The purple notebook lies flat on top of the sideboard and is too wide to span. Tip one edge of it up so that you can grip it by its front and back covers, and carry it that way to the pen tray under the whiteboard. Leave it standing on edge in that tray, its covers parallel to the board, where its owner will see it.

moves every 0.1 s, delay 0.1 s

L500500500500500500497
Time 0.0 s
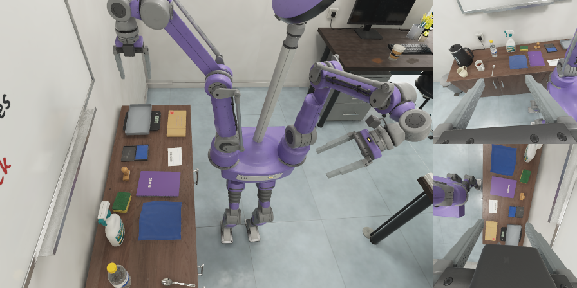C550 R435650448500600500400500490080e509651450 L585658367421560492491502600080e611649466

R497503501500502500500 L497504495500501500500
R491508502499504499500 L491509488500503500492
R484516504499507498500 L483516479501506500500
R478523505499510498500 L475523472501508500494
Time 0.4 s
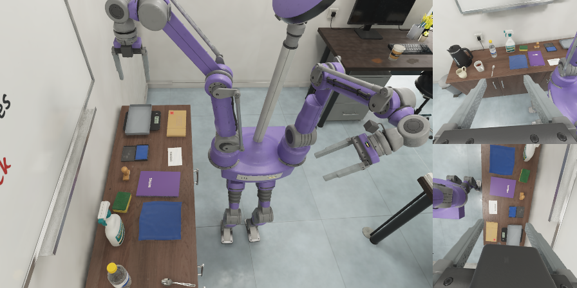C550 R433653448501600499400501494080e509651450 L583661363420560494494502600072e611649464

R477527506498511498500 L470527470501509500500
R478528507498511498497 L467528472500509499495
R479529508498512498500 L465529475500509499500
R480531508499512497500 L463530478500509500496
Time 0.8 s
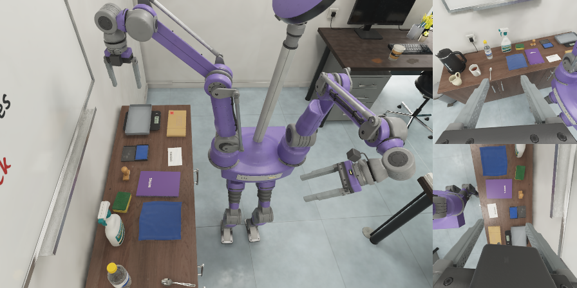C550 R423664451504600496401504511079e508651450 L570672351421561506508500600061e614651450

R482532507499511497500 L462530481501508500500
R484533507499511497500 L461530484501508500495
R486533507499512498500 L460531487500507500500
R488534507499512498500 L459531489500507499496
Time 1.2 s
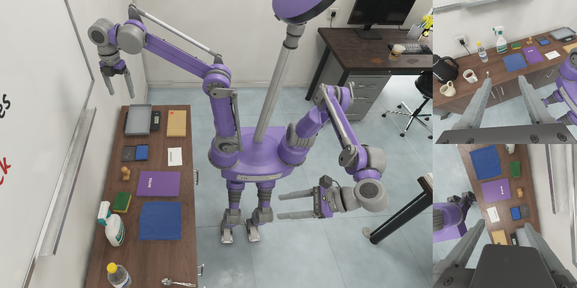C550 R416678454508600494404509528077e507651450 L554685342422561517521499598052e612655436

R490535508499511497500 L459531492500507499500
R491535507499511497497 L458531494500507500496
R493535506499511497500 L458531497500507500500
R495536506499511497496 L458531500500507500496
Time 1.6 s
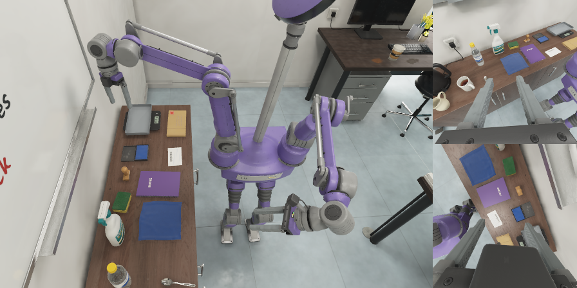C550 R411694457510599491411513543077e506651451 L536699339425561525531499595044e606660426

R497537506499511497500 L459532503499507500500
R499537506499511497500 L458532505499507499496
R501536506499511497500 L458531507500507499500
R502536505499511497500 L459531509500506500496
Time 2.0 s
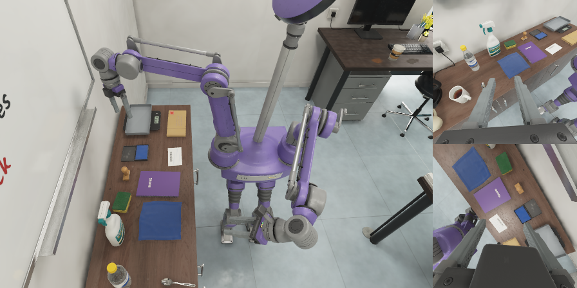C550 R411710459513598487420518557073e505652451 L518713340429562533541499591036e599666418

R504536504499511496500 L460531511500506500500
R506536504499511496497 L460531513500506500497
R507536503500511496500 L460532515500506500500
R509536502500511496495 L461532517499506500496
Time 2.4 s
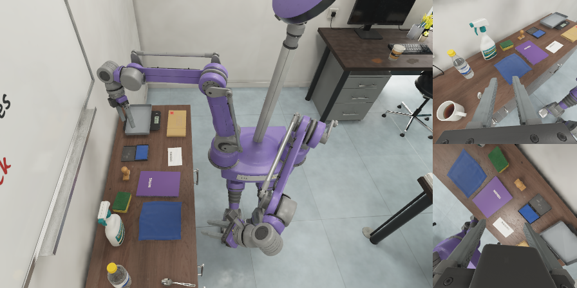C550 R412725461516597484432523569073e504652452 L500726344432562540549499587029e590672412

R511536502500511496500 L462531519499506500500
R512535502499511496500 L463531521500506499497
R513534501499511496500 L464531523500506499500
R515534500500510496500 L465531525500506500496
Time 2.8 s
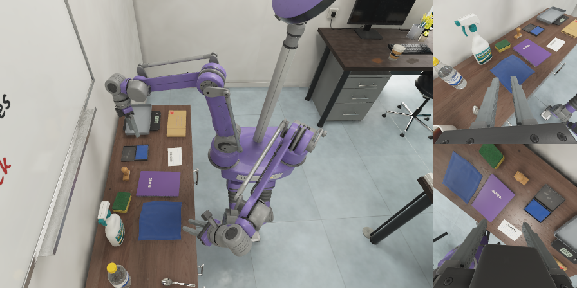C550 R417741462519596480446527579068e502652453 L483740352437563545557498582022e581679409

R517533499500510496500 L466530526499506500500
R518533498500511496496 L467530527499506500497
R519532498500511495500 L468531529500506500500
R520531498500511495494 L469531531500506500497
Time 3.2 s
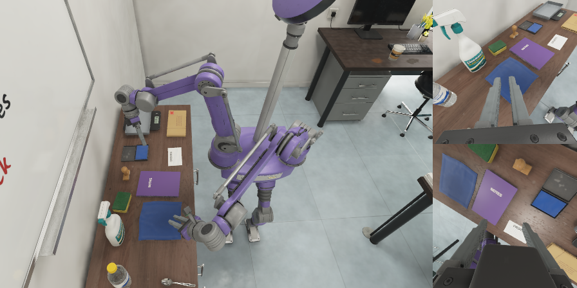C550 R425755461521595477461530587067e500653453 L468753363441563550564499576015e571687408

R521530496500511495500 L471530532499506500500
R522530495500512495500 L472530533499506500497
R522529495500512495500 L473531534500505500500
R522528494500512494495 L474531535500505500500
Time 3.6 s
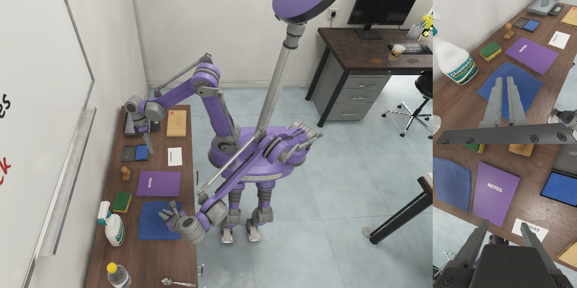C550 R434768460524593473479532592062e496654454 L455766377446563555571500570008e562695410

R520527492500511494500 L476530536499506500500
R518527491501511494495 L477530538499506499500
R509527490501511494500 L479530539499505500500
R497526489500510494500 L481529540500505500492
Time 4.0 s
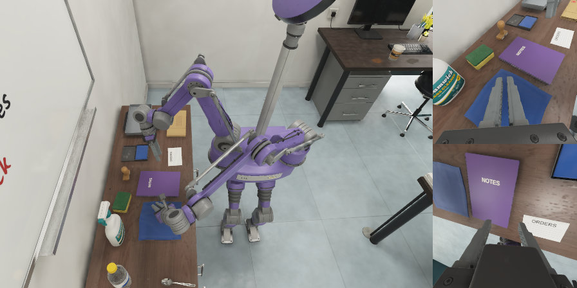C550 R442780457527592470497532595052e490656456 L445779392451564559577500564008e553703413

R488521491500507496500 L484525535500505500500
R485514494500504498500 L488520527499504500500
R488506496 L494512516
R495502498500500500497 L498504506500501500500
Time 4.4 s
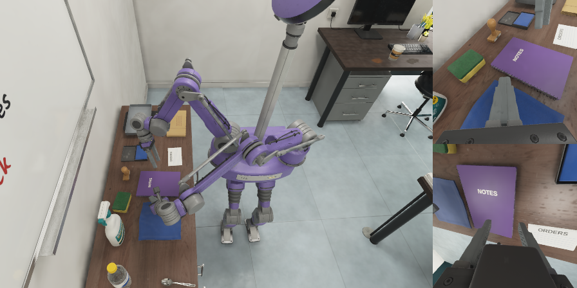C550 R437788453529590468508532595052e479662457 L438789406454564561580500559000e547709417

R499500500500500500497 L500501501
R500500500
hold
hold
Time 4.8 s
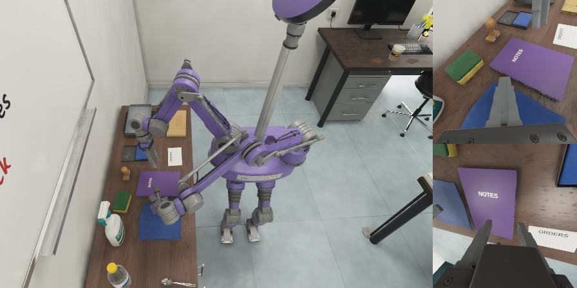C550 R437788453529590467508532595049e478663457 L438790406455564562581500559000e546710418

R500506499 L500506501
R500512497 L499513502
R500520494 L498521505
R500525493 L498526507
R500524493 L499525508
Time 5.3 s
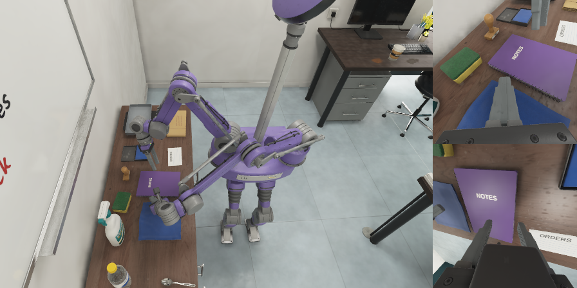C550 R437793452529590467508532595049e474665457 L437795408455564562581500559000e545713418

R500520494 L499520507
R501514495 L500514507
R501510496 L500509507
R500505494 L500504508
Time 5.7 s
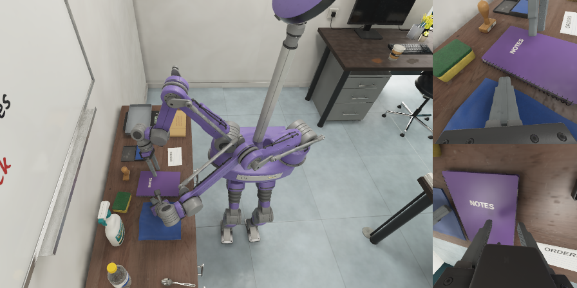C550 R437802449529590467508532595049e467671456 L437804411455564562581500559000e543718418

R500501492 L500501509
R500495494 L500500506
R500489495
R500481495501500501500
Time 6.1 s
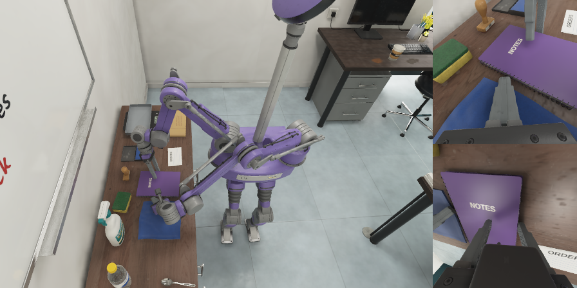C550 R437803447529590469508531595051e467671455 L437805412454565561580501560000e543717419

R500476493502499502500
R501471489504498506500
R502468484506498511500
R503468479508498515500
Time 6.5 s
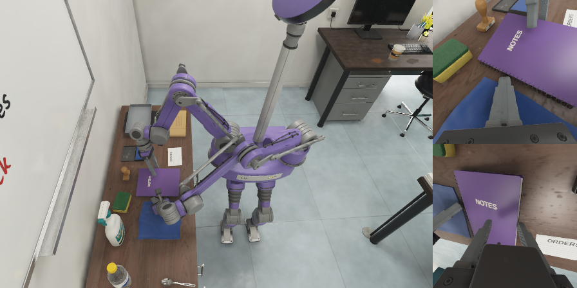C550 R437793446525593474505525597050e478663452 L437805412454565561580501560000e543717419

R502470475509498515500
R501473471509499515500
R500477467508500515500 L498502506
R500481465508500514500
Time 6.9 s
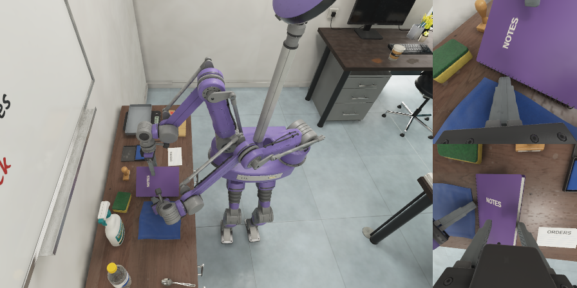C550 R438780437504599490499510599050e505652446 L437804412454565561580501560000e543717419

R500484464506500513500 L498502505
R500488464502501513500 L498500503
R499491466499501513500 L498499500
R499495467497500511500 L498492494
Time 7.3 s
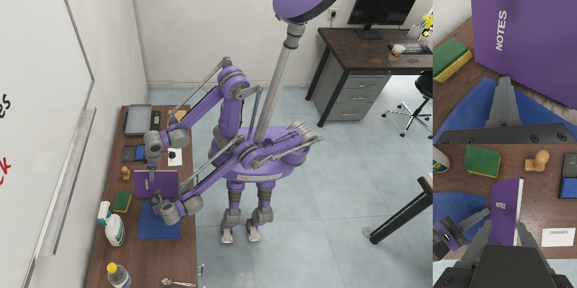C550 R438771424483599502498498600050e523650447 L437805412454565561580501559000e543717419

R499497469497499510500 L500484487
R499500474497500508500 L504475477
R498502480498500506500 L507468471
R498503487498500504500 L508469472
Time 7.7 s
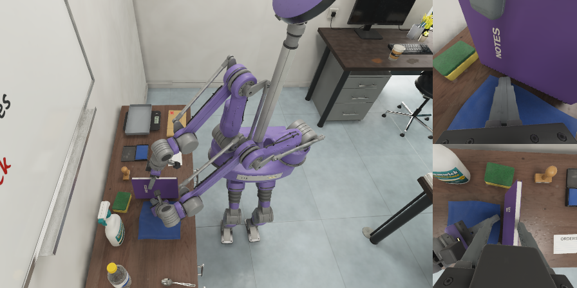C550 R439768412469595501498499600049e527650450 L438798406455564562581500559000e545716417

R498503492 L506476476
R498503496 L503486486
L501496495
hold
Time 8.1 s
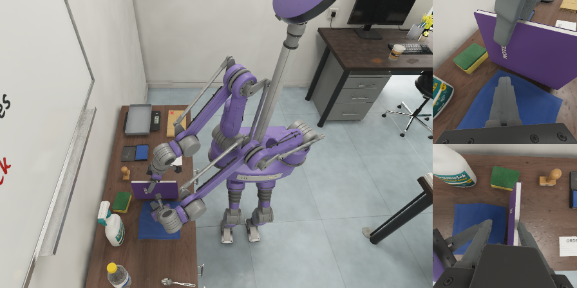C550 R439768408466594500498499600049e527650450 L441788397455564562581500559000e548712414

hold
hold
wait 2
L498501500
hold
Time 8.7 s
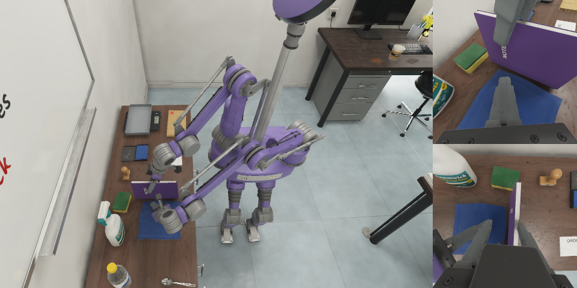C550 R439768408466594500498499600049e527650450 L441788397455564562581500559000e548712414

hold
hold
R498500500
R499496501
R503495507
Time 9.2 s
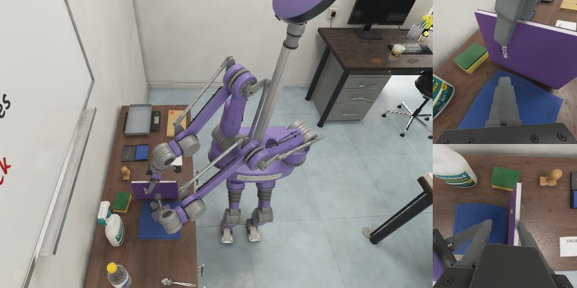C550 R439767408466594500498500600049e527650450 L441788397455564562581500559000e548713414

R508497515
R512503516
R514510513500500500496
R515519507
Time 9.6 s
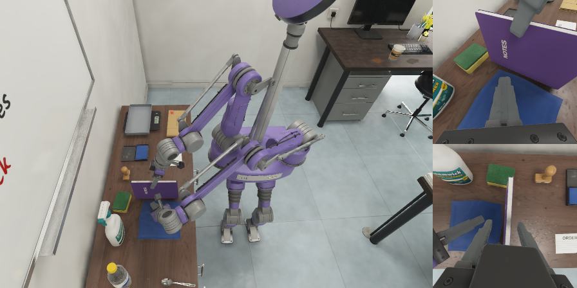C550 R442767413466594499498500600049e532650453 L441788397455564562581500559000e548713414

R515526502500500500483
R512525500
R508519500
R505510500
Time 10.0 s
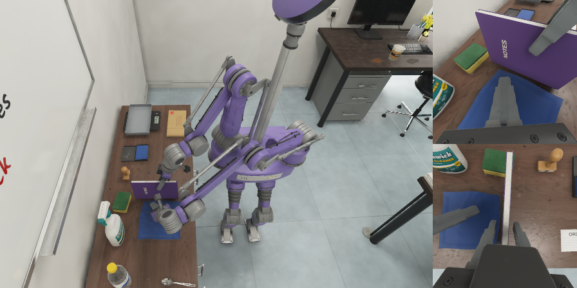C550 R448777415465594499498501600032e527650450 L441788397455564562581500559000e548713414

hold
hold
R500500501501500499468
hold
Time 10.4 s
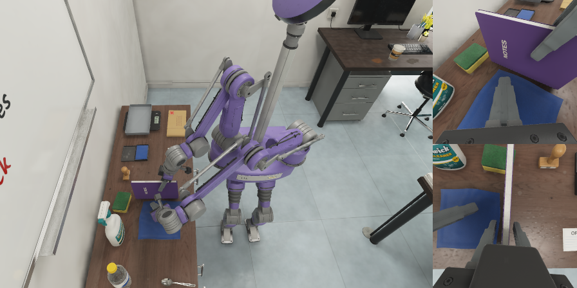C550 R449779415466594499498500600032e525650448 L441788397455564562581500559000e548713414

R499500500500500500500
hold
hold
hold
hold
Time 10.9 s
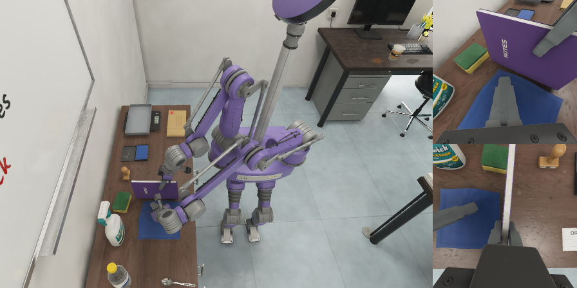C550 R449779415466594499498500600013e525650448 L441788397455564562581500559000e548713414

hold
R495490497499502499500
R490478494497504497500
R488464492494507495500
R488453492492511493500
R491448494491513492500
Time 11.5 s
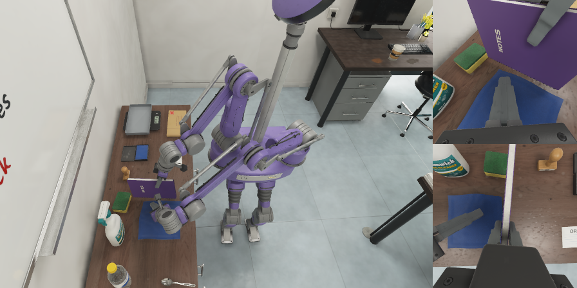C550 R445770413471596497504504600013e531650452 L441788397455564562581500559000e548713414

R495449495490513492500
R500452495489513492500
R502454496489513492500
R504456496489513492500
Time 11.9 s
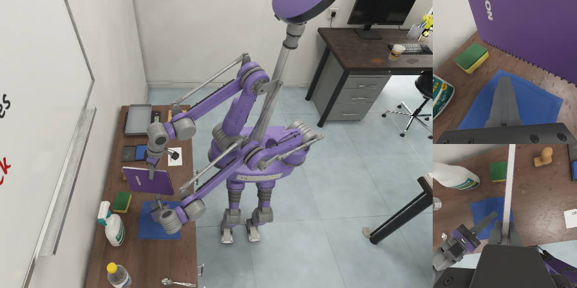C550 R443749410483598487525517596013e541651456 L441788397455564562581500559000e548713414

R505457495489513492500
R505457495489513491500
R505457494488513491500
R505458493487512492500
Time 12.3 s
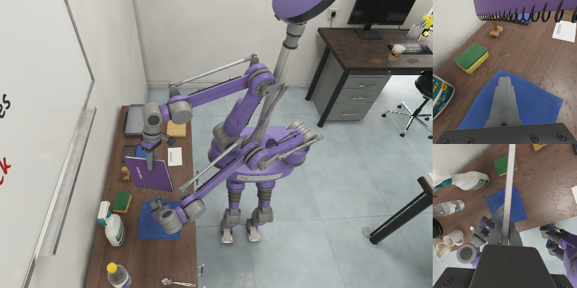C550 R445730408493596474545526585013e547652456 L441788397455564562581500559000e548713414

R504458493487512492500
R503457492487512492500
R501457491487511491500
R499456491487511492500
